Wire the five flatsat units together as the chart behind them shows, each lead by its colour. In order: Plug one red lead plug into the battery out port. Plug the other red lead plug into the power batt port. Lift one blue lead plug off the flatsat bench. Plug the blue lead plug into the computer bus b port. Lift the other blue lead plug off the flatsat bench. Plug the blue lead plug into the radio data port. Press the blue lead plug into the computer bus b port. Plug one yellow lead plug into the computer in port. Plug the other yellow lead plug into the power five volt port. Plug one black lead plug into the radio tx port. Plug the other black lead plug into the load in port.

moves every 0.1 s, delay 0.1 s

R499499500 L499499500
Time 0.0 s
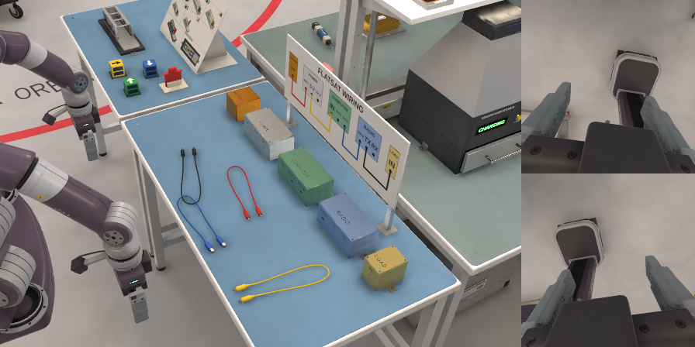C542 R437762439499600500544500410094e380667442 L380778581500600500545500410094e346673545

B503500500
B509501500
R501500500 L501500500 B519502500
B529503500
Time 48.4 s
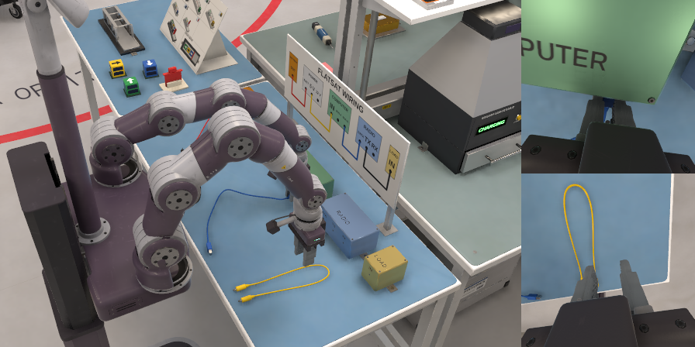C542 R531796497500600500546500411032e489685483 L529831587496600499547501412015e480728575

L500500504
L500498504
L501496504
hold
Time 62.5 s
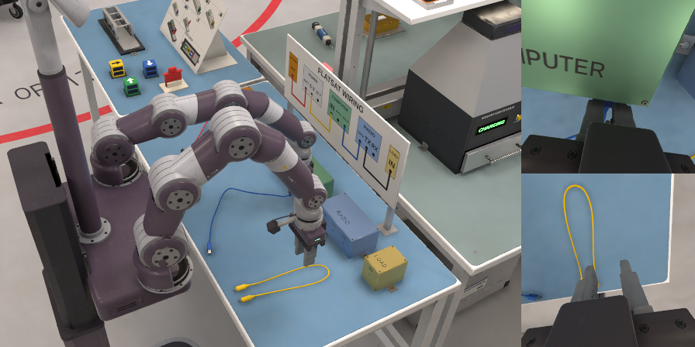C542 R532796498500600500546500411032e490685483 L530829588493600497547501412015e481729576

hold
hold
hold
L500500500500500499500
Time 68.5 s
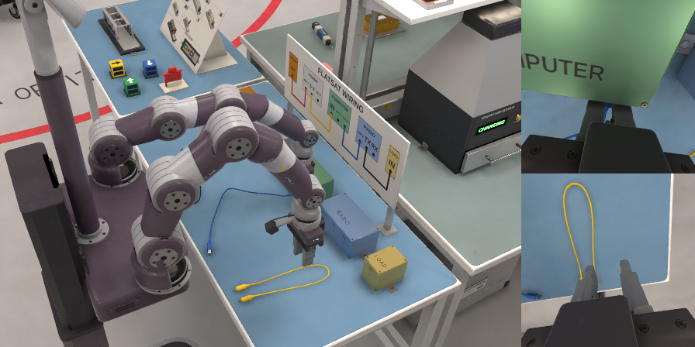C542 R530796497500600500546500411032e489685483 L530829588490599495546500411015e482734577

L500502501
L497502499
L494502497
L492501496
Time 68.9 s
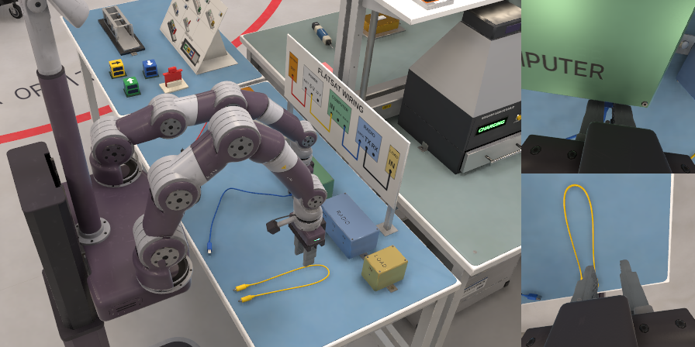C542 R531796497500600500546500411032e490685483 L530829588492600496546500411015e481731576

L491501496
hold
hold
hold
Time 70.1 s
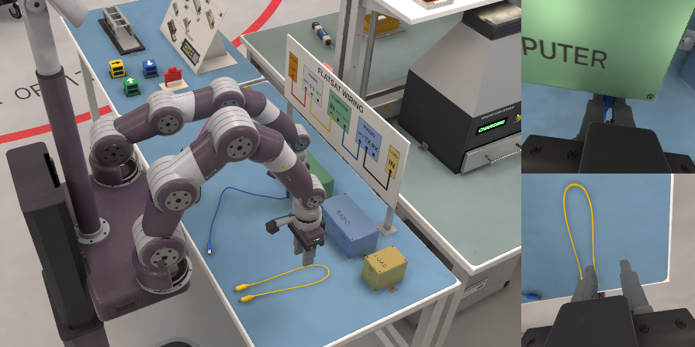C542 R531796497500600500546500411032e489685483 L529831588497600498547500411015e480728575

L515499508
L502501502500500500500
hold
hold
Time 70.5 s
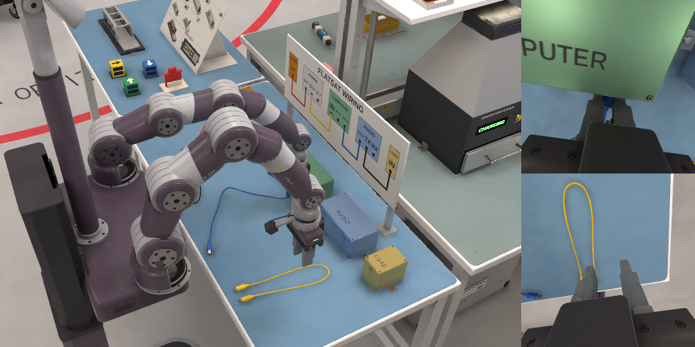C542 R530796497500600500546500411032e489685483 L529831587496600498547500412015e481729576

hold
hold
hold
hold
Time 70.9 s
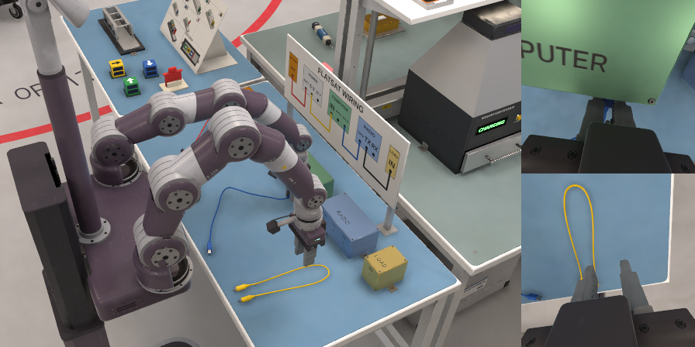C542 R531796497500600500546500411032e489685483 L529831588495600498547500412015e481729576

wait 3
L503498501
L503499501
L502499502
L502498503
L502498502
L502497502
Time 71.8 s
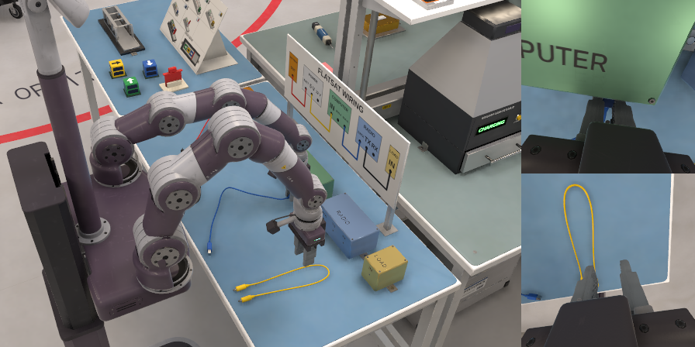C542 R531796497500600500546500411032e489685483 L529831588495600498547500412015e480729576

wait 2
L503497501
L503497500
hold
L503498500
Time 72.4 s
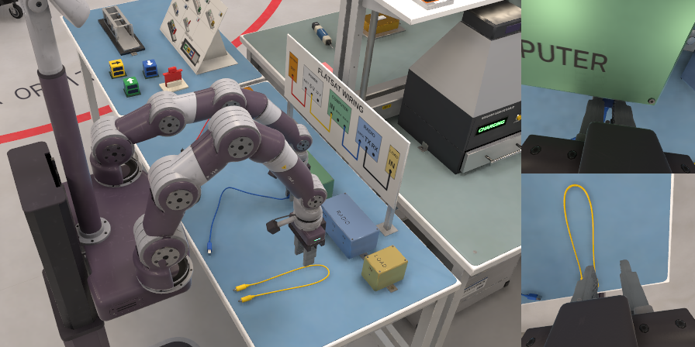C542 R531796498500600500546500411032e489685483 L529831588495600498547500412015e481728575

L503499500
L503500500
L503501501
hold
L502500502
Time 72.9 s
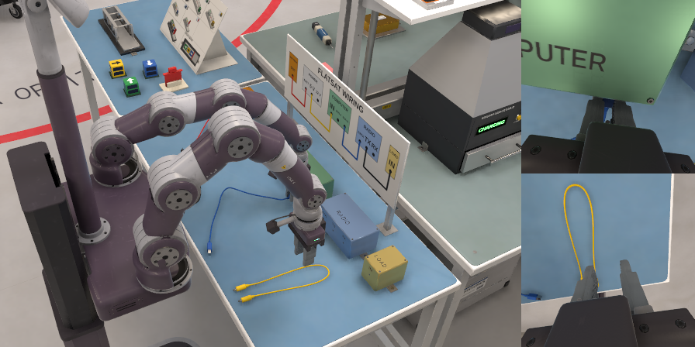C542 R531796497500600500546500411032e489685483 L529831587495600498547500412015e481729575

L501500503
L501500504
L501499504
L501497504
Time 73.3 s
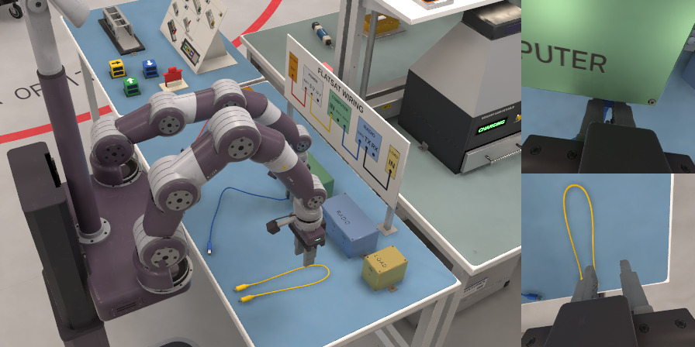C542 R531796497500600500546500411032e489685483 L529832588496600498547500412015e481729576

L501496504
L501495503
L502494503
L503493502
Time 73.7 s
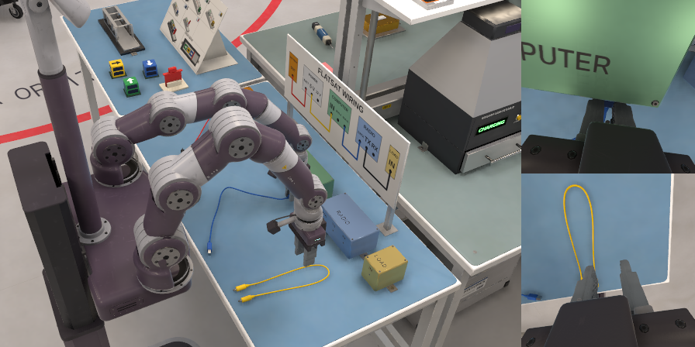C542 R531796497500600500546500411032e489685483 L528832588495600497547500412015e480729576

L503495500
hold
L504497499
L504498498
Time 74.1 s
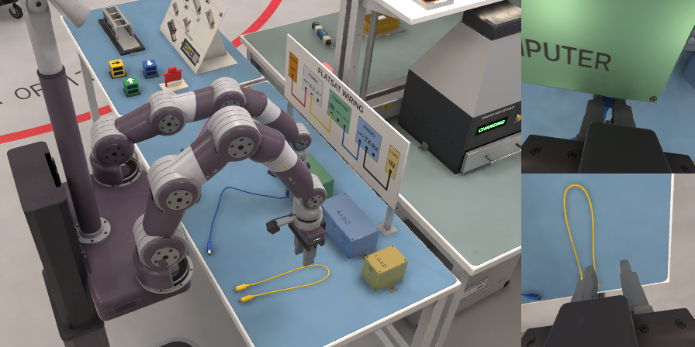C542 R531796498500600500546500411032e489685483 L528831588495600498547500412015e480728576

L505499498
hold
L504499499
L503500499
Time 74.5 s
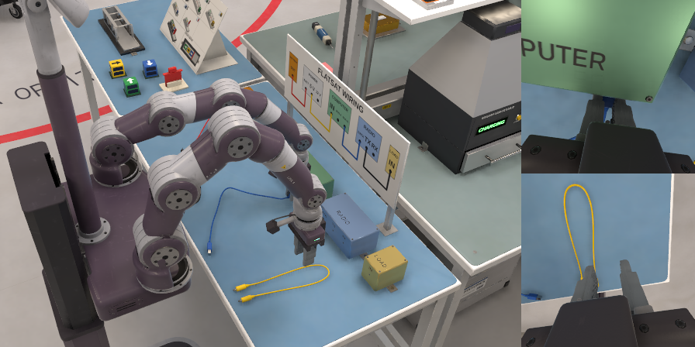C542 R531796498500600500546500411032e489685483 L529831587495600498547501412015e481728575

L503501500
L503501500
L503501500
L503502500
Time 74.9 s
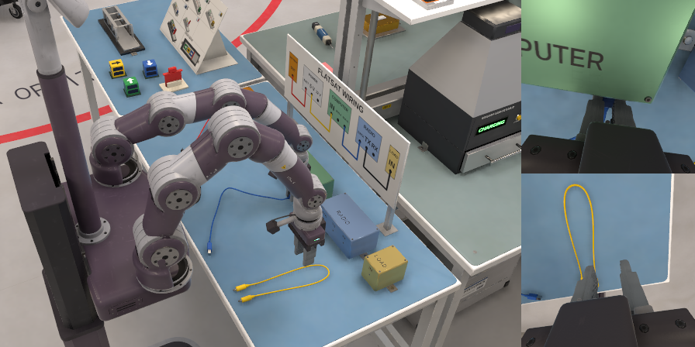C542 R531796498500600500546500411032e489685483 L529831587495600498547500412015e481729575

L502501501
L501500503
hold
L501500504
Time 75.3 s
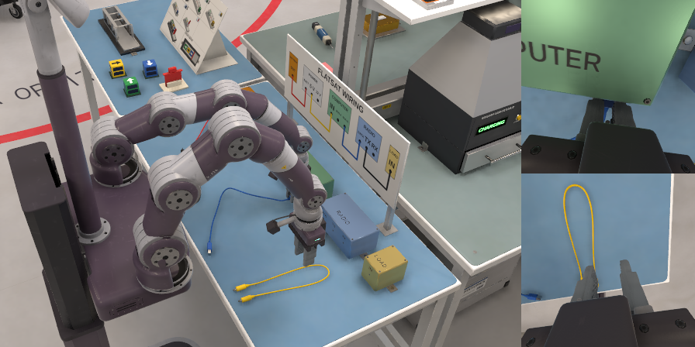C542 R531796497500600500546500411032e489685483 L529832587496600498547500412015e481729575

hold
L500499504
L500499505
hold
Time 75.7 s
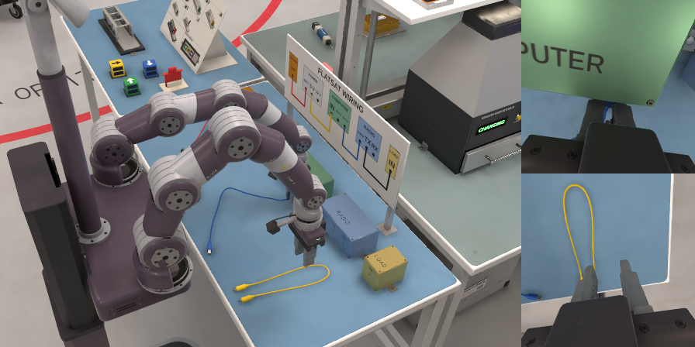C542 R531796497500600500546500411032e489685483 L529832587496600498546500411015e481729576

L501498503
L501497503
L501497504
hold
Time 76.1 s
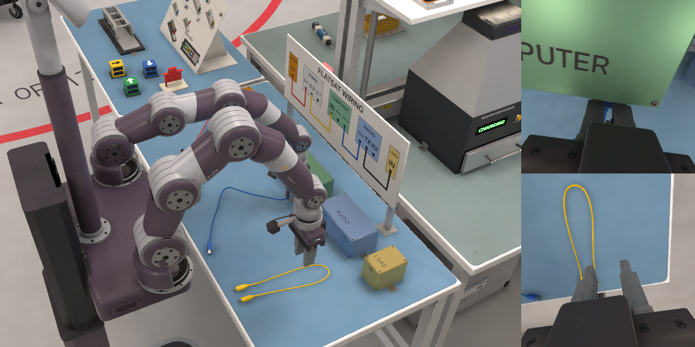C542 R531796497500600500546500411032e489685483 L528832588495600498547500411015e480729576

L502497503
L502496503
L501495504
L501494504
L502494503
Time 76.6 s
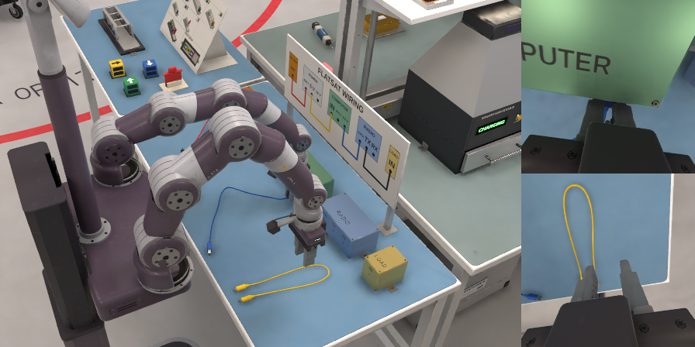C542 R531796497500600500546500411032e489685483 L528832588495600497546500411015e480729576

hold
L503496501
L504496500
hold
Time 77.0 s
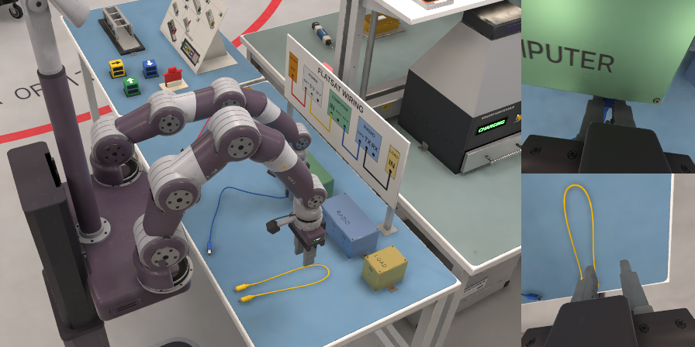C542 R531796498500600500546500411032e489685483 L528831589495600498547500412015e480728576

L504497499
L505496499
L504496499
L504497499
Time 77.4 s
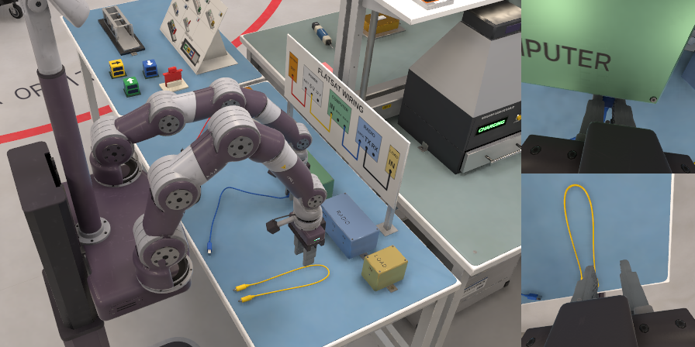C542 R531796498500600500546500411032e489685483 L528830588495600498547501412015e480728576

L504498499
L504498499
L504498499
L504499499
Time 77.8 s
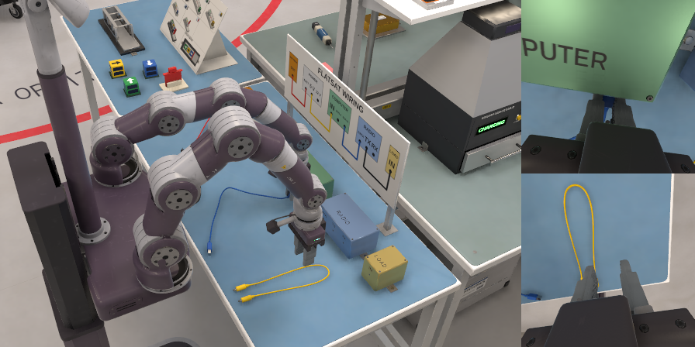C542 R531796498500600500546500411032e489685483 L529830587495600498547500412015e480728575

hold
hold
L503500500
hold
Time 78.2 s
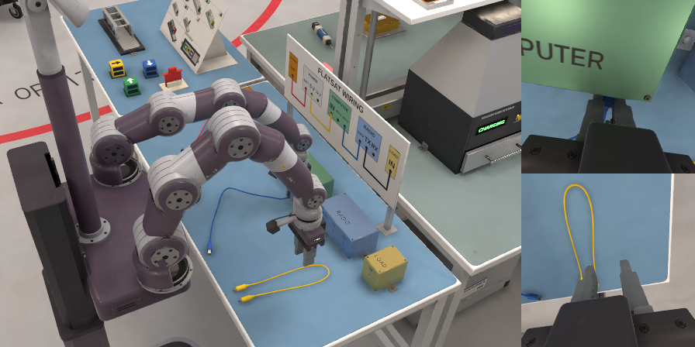C542 R531796498500600500546500411032e489685483 L529830587495600498547501412015e481728575

L504501499
hold
L503502499
L504502498
hold
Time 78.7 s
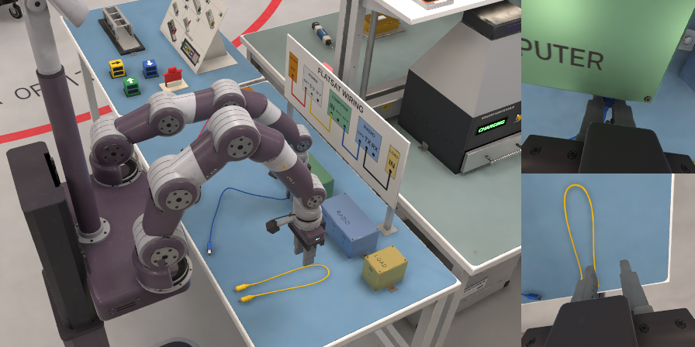C542 R531796498500600500546500411032e490685483 L529831587495600498547501412015e481729575

L502500500
L501500502
L501499503
L500499503
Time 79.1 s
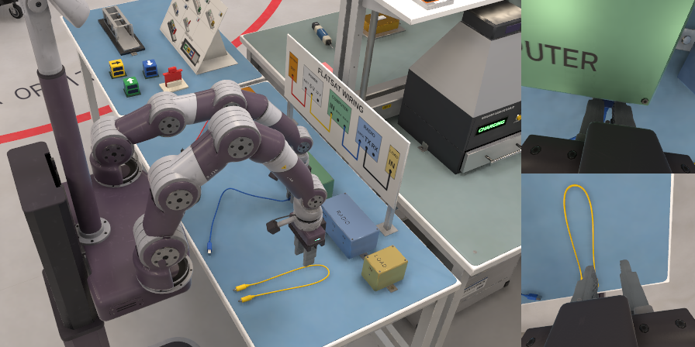C542 R531796497500600500546500411032e489685483 L529832586496600498547500412015e481729575

L500500504
L500500505
hold
L501499504
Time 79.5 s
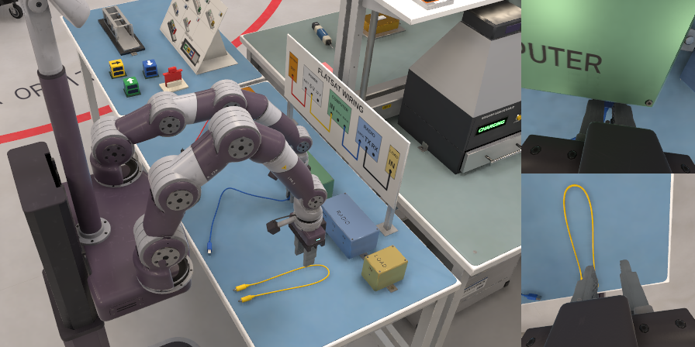C542 R531796497500600500546500411032e489685483 L529832587496600498546500411015e481729575

L501499503
L501499503
L501499503
L501499504
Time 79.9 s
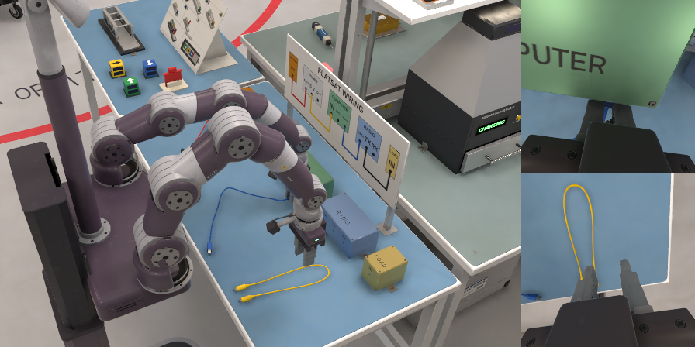C542 R531796497500600500546500411032e489685483 L529832588496600498546500411015e481729576

L501498504
hold
L501498503
L501497504
hold
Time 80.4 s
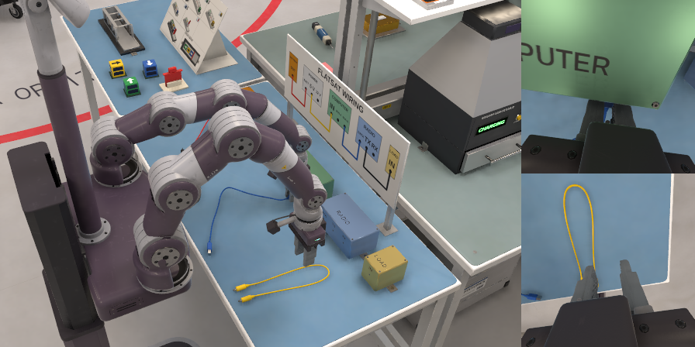C542 R531796497500600500546500411032e489685483 L528832588495600498546500411015e481729576

L501496504
L501495504
L501495505
L501495505
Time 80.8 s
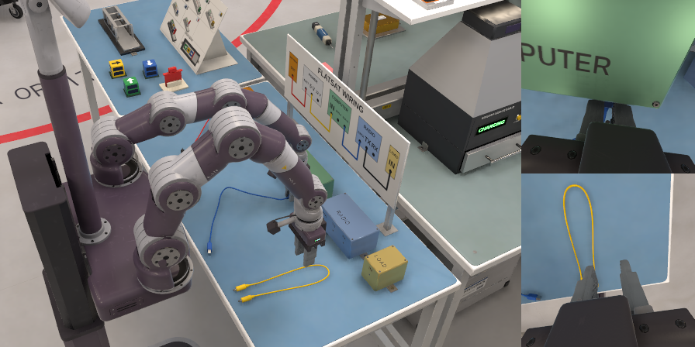C542 R531796497500600500546500411032e489685483 L528832588495600497546500411015e480729576

L501495505
hold
L503497502
L504497501
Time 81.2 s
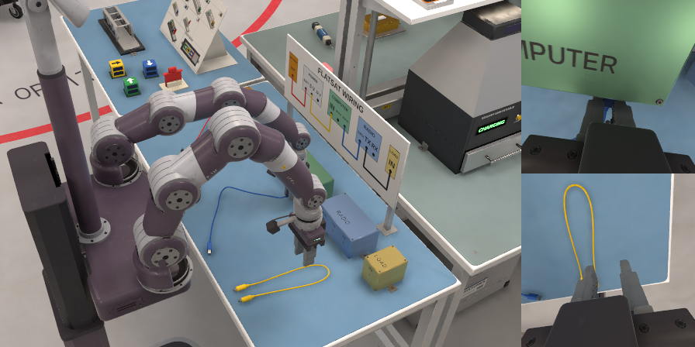C542 R531796497500600500546500411032e489685483 L528831589495600497547500412015e480728577

L504497500
L504496500
L504495499
L505495499
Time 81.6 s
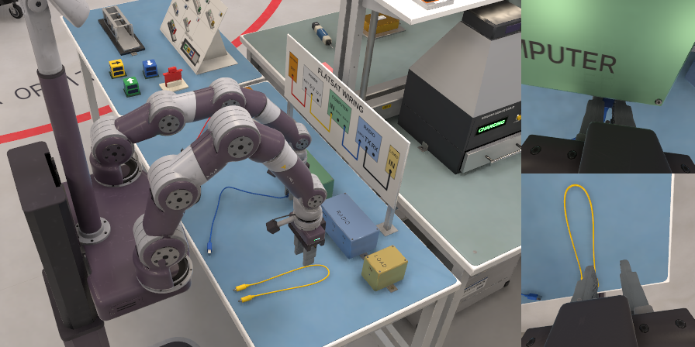C542 R531796498500600500546500411032e489685483 L528831589495600498547500412015e480728576

L504496499
L504496500
L504496500
hold
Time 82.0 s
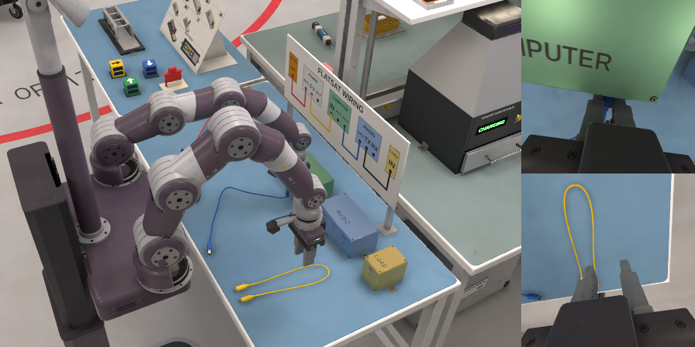C542 R531796498500600500546500411032e489685483 L528830588495600498547500412015e480728576

L504497499
L504496499
hold
L504498500
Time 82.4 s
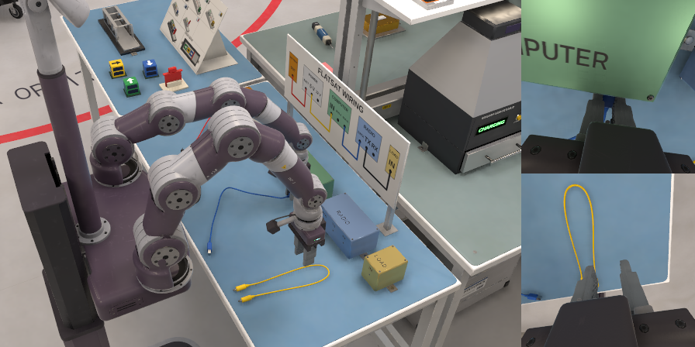C542 R531796498500600500546500411032e489685483 L529830588496600498547500412015e480728575

L501499500
L500498501500500500500
L501498501
hold
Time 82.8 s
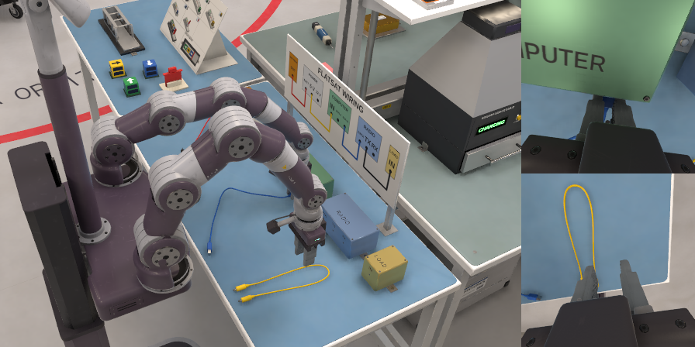C542 R531796498500600500546500411032e489685483 L529829588496600498547500412015e480727575

L502499502
L503499502500500500500
L503499502
L502499502500500500500
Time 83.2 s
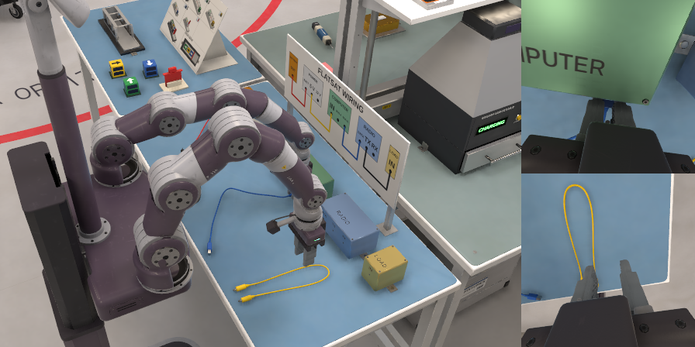C542 R531796497500600500546500411032e489685483 L530829588495600498547500412015e481729576

L503499502
L504499503500500500500
L505499503
L506499504500500499500
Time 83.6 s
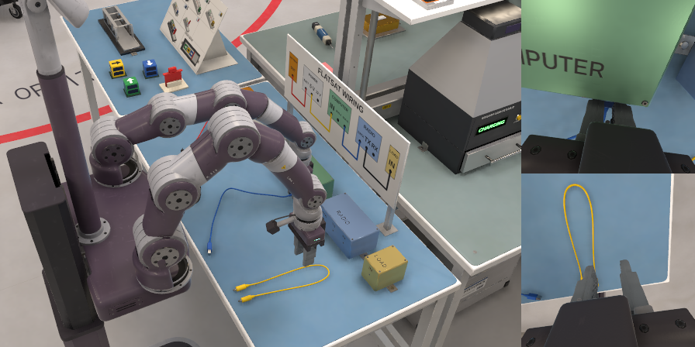C542 R531796497500600500546500411032e489685483 L530829588493600497547501412015e481730576

L506499504500500499500
L506499504500500500500
hold
L507499504500500499500
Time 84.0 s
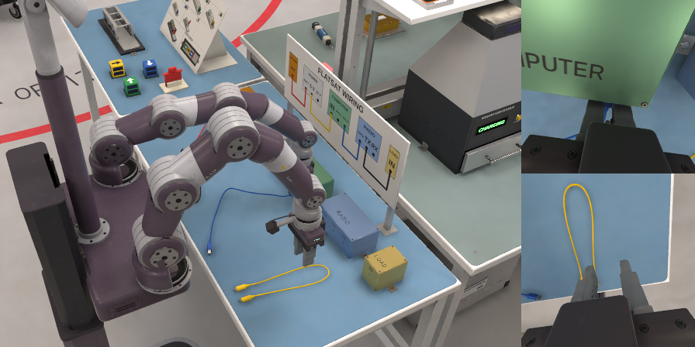C542 R531796497500600500546500411032e489685483 L530829588491600496547500412015e481732576

L507499504500500499500
L506499504500500499500
hold
L501501501500500500500
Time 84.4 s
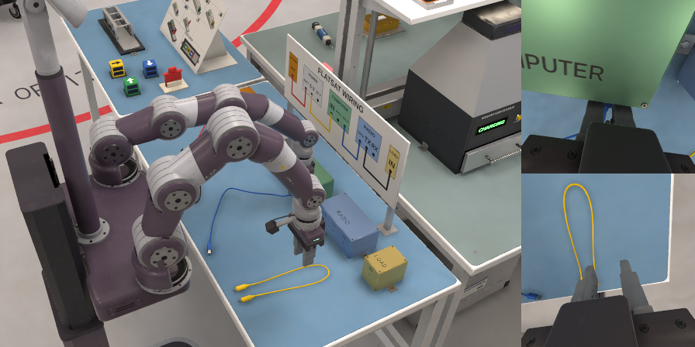C542 R531796497500600500546500411032e489685483 L530829588490599495547500411015e482733577

hold
hold
hold
hold
L502501502
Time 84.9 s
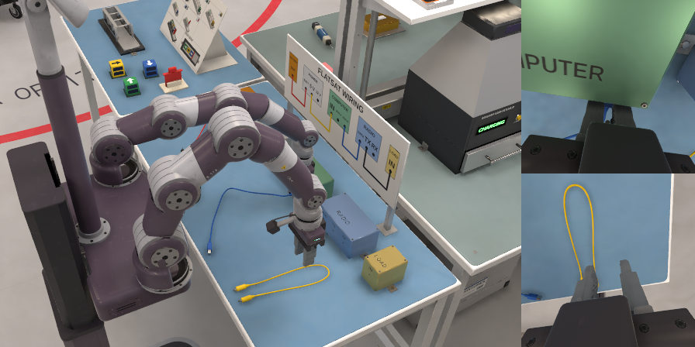C542 R531796497500600500546500411032e490685483 L530829588490599495547500412015e482733576

hold
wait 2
L500500501
L501501501
hold
